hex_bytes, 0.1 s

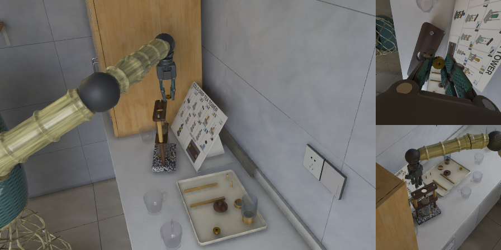R -115 651 1290, -1 100 -1, 99 1 16, 24. Camera 1775, -2 53 85, 100 4 0

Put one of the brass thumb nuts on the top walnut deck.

8C479C7B080681576CDC0
